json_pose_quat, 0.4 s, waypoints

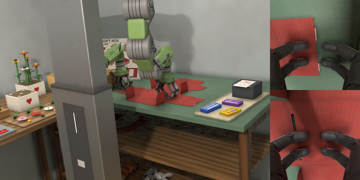R 463 -43 0, 1 0 -100, 6 100 0, 23, tips 19 -19 131, 18 20 131, -18 20 131, -18 -20 131. L 478 298 -1, -3 -12 -99, 18 98 -12, 23, tips 18 19 130, 18 -20 130, -18 -20 130, -18 19 129. Base. Camera -1070 -1141 629, 72 63 -29, 63 -77 -9
{"right": {"position": [0.463, -0.043, 0.000], "rotation": [0.003, 0.028, 1.000, 0.001], "gripper": 0.023, "thumb": [0.019, -0.019, 0.131], "index": [0.018, 0.020, 0.131], "middle": [-0.018, 0.020, 0.131], "ring": [-0.018, -0.020, 0.131]}, "left": {"position": [0.478, 0.298, -0.001], "rotation": [0.009, -0.091, -0.994, 0.060], "gripper": 0.023, "thumb": [0.018, 0.019, 0.130], "index": [0.018, -0.020, 0.130], "middle": [-0.018, -0.020, 0.130], "ring": [-0.018, 0.019, 0.129]}, "base": [0.000, 0.000, 0.000]}

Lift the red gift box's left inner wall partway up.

{"right": {"position": [0.461, -0.043, -0.009], "rotation": [0.000, 0.027, 1.000, 0.001], "gripper": 0.028, "thumb": [0.018, -0.021, 0.133], "index": [0.018, 0.023, 0.133], "middle": [-0.018, 0.022, 0.132], "ring": [-0.018, -0.021, 0.132]}, "left": {"position": [0.477, 0.287, -0.003], "gripper": 0.024, "thumb": [0.018, 0.020, 0.131], "ring": [-0.018, 0.020, 0.130]}}
